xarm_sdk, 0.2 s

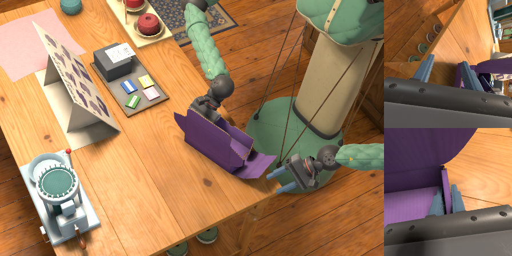R 763 7 31, 73 10 -68, 25 -96 13, 14. L 678 370 79, 72 -35 -60, 18 -74 65, 54. Base. Camera 1531 851 1641, -40 -43 -81, -79 61 6
right.set_servo_cartesian([762.8, 7.2, 31.1, 168.9, -46.5, 23.0])
right.set_gripper_position(111)
left.set_servo_cartesian([677.8, 369.7, 79.2, 132.7, -28.0, 40.5])
left.set_gripper_position(420)
base.move(0.0, 0.0, 0.0)

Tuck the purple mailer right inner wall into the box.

right.set_servo_cartesian([763.6, 7.2, 14.1, 167.1, -49.2, 24.0])
right.set_gripper_position(96)
left.set_servo_cartesian([678.2, 369.8, 79.1, 132.7, -27.9, 40.5])
